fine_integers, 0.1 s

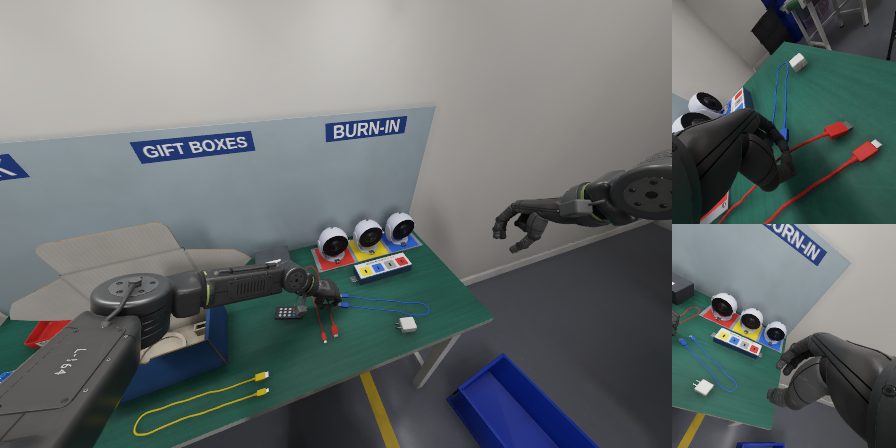R 432 -369 1161, -2 14 -99, 100 1 -2, 26, tips 13 20 105, 20 59 105, 5 59 105, -8 34 56, -18 33 50. L 518 -18 830, 0 -1 -100, -24 97 -1, 0, tips 15 -32 91, 16 -43 92, 5 -38 54, -8 -34 49, -18 -35 44. Base. Camera 139 -9 1461, 78 -6 -63, -8 -100 0
43186,-36869,116134,-21288,-21495,-1310,2621,1265,1985,10458,1966,5863,10531,533,5868,10533,-829,3400,5561,-1808,3300,5034,51815,-1785,82988,3817,-31183,118,0,1490,-3201,9073,1645,-4333,9161,543,-3761,5399,-818,-3448,4860,-1829,-3461,4406,0,0,0

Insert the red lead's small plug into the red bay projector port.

43875,-36134,114281,-20349,-20732,-2571,2593,1279,1967,10461,1961,5795,10559,530,5887,10539,-832,3414,5557,-1775,3330,5001,51559,-1682,88009,4226,-31150,530,0,1561,-3723,8808,1706,-3862,8893,544,-3763,5389,-822,-3444,4859,-1787,-3405,4444,-8,1,-1
